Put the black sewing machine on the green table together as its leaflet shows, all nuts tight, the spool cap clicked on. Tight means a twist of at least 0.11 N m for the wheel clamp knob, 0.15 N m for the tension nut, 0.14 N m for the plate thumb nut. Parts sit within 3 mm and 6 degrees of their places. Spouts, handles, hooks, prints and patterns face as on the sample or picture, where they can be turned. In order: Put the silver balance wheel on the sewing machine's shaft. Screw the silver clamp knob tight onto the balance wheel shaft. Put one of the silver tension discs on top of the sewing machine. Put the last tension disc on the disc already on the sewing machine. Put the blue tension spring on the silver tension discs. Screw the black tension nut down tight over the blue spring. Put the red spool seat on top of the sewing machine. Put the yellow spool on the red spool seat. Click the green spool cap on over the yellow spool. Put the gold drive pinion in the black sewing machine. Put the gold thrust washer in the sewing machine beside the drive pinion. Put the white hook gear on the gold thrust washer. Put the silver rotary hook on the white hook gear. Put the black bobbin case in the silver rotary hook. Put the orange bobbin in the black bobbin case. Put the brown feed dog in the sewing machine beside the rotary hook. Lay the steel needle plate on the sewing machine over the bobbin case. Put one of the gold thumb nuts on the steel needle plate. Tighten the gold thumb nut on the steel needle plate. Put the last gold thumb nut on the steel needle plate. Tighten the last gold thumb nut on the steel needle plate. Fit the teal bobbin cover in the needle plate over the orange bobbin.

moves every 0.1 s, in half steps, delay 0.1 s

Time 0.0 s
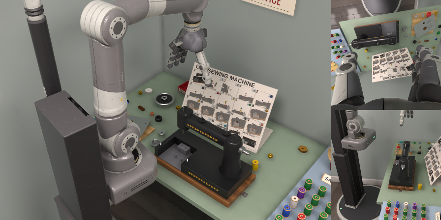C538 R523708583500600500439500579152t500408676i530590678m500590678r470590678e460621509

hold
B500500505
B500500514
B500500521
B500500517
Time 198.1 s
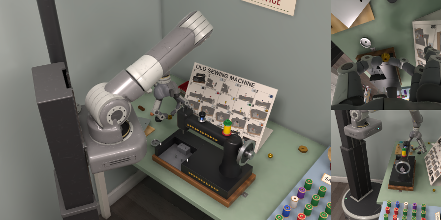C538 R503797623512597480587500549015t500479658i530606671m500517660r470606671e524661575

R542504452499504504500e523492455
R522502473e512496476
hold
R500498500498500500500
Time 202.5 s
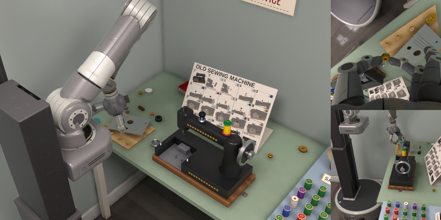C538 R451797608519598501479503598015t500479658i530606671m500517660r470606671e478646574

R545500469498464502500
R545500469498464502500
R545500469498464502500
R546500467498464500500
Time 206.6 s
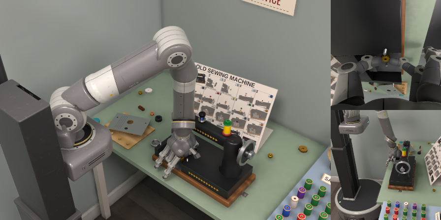C538 R513812573498596526419514444015t500479658i530606671m500517660r470606671e505650526

R497508504
R500508502
R502506500
R502506500
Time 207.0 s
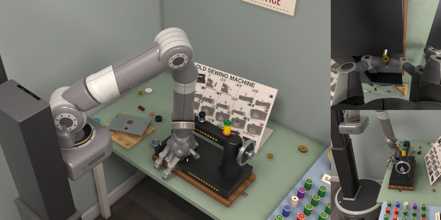C538 R513813574498596526419514444015t500479658i530606671m500517660r470606671e506652527

hold
R500502498
hold
R500500500
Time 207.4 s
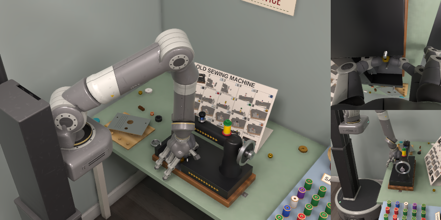C538 R513814574498596526419514444015t500479658i530606671m500517660r470606671e506653527

Rt500502498m500498500
Rt500501499m500499500
Rt500499500m500501500
Rt500498500m500502499
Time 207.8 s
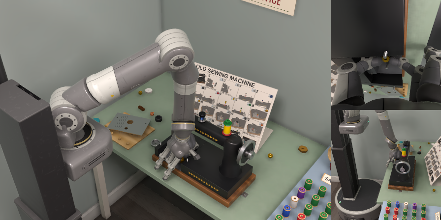C538 R513814574498596526419514444015t500479658i530606671m500517660r470606671e506653527

hold
Ri500505497m500502500r500505497
Ri500512492r500512492
Ri500514490r500514490
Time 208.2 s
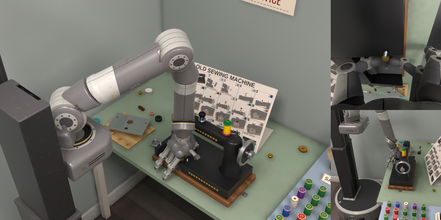C538 R513814574498596526419514444018t500478658i530609669m500519659r470608669e506653527

Ri500512491r500512491
Ri500507494r500508494
Ri500504496r500505496
R500498500t500497500m500503500
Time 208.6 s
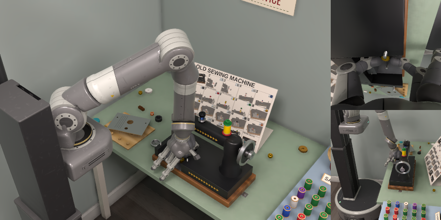C538 R513814574498596526419514444019t500478658i530622659m500520659r470623658e506653527

R500484500t500495500i500502498m500505500
R496466497502500500500
R470468483506496501500
R440484468512490504500
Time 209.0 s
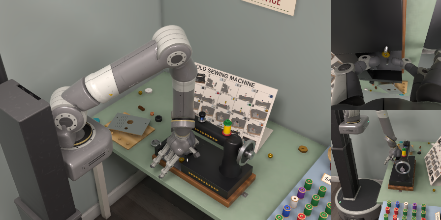C538 R512809573498596528419515443027t500473658i530624657m500524660r470624657e505650526

R421484477511484506500
R409474502507480505500e494490463
R405468528501478504500e487478504
R409466540499476504500e482474536
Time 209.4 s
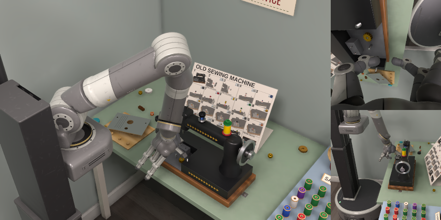C538 R494805571491594533426516435028t500473657i530624657m500525660r470624657e504648512

R408472554499472504500e481474568
R413486563499474504500
R420500570497474506500
R424510573497474506500
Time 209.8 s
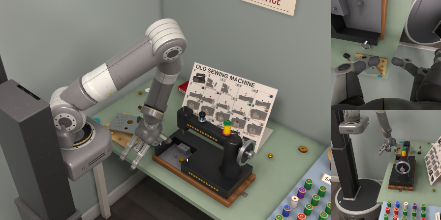C538 R474800583483594529440514421028t500473657i530624657m500525660r470624657e501644525

R426514573497474506500
R428514572495476503500
R430514570495476503500
R433516566497476504500
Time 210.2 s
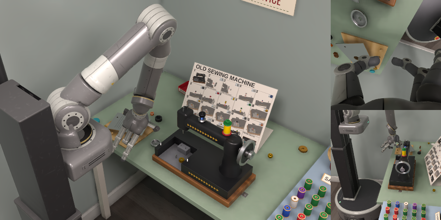C538 R458803599475594522456509411028t500473657i530624657m500525660r470624657e493645552

R435516565497478504500
R437516565495478503500e422510595
R435516567495476503500e415514590
R433516568496476501500
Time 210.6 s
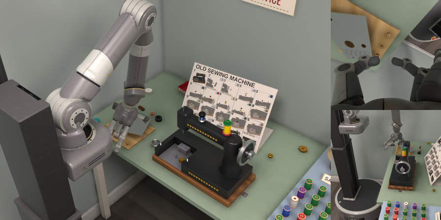C538 R443807614469594514472505404028t500473657i530624657m500525660r470624657e477647575

R433516568496478501500
R440516561498480502500
R449516553498482502500
R459514542498486502500
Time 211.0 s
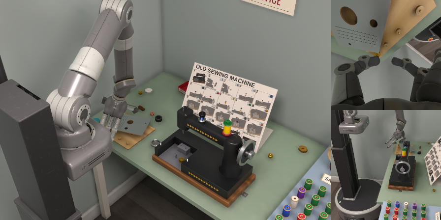C538 R429811628465594506488502401028t500473657i530624657m500525660r470624657e457651592

R466512533498488502500
R476510525498492502500
R485508516500494500500
R493502507
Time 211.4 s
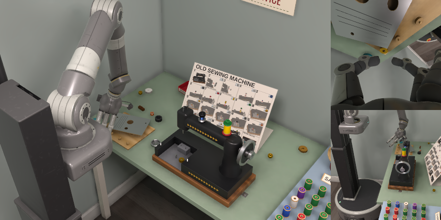C538 R422813635464593501497499400028t500473657i530624657m500525660r470624657e448656599

hold
hold
hold
hold
R504512503
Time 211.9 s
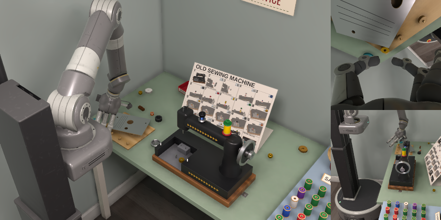C538 R422813636464593501498500400028t500473657i530624657m500525660r470624657e447656599

R505526505
R504530503
R500526500
R500520500
